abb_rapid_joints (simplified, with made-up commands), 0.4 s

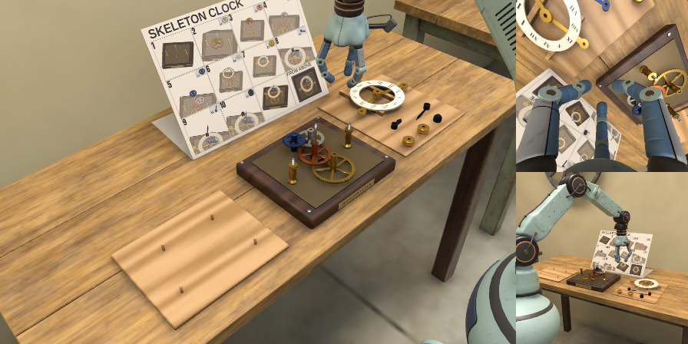R joints 34 36 80 6 57 -131, 464 -321 147, -1 1 -100, -7 100 1, 36, tips 0 -27 147, 22 13 147, -23 13 147. Torso joints 249. Base. Camera 60 620 758, 42 -62 -66, -84 -54 -3
MoveAbsJ [34.0,35.8,80.2,6.1,57.2,-131.2], v10, fine, tool0;
g_MoveTo 36.5;
Set_thumb [0.0,-26.6,146.8];
Set_index [22.4,13.1,147.1];
Set_middle [-22.8,12.9,146.7];
Set_torso [248.8];
Set_base [0.0,0.0,0.0];

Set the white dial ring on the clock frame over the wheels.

MoveAbsJ [41.7,44.4,69.5,7.1,59.4,-145.8], v300, fine, tool0;
g_MoveTo 36.6;
Set_index [22.5,13.1,147.1];
Set_middle [-23.0,12.9,146.7];
Set_base [-0.1,0.1,0.0];
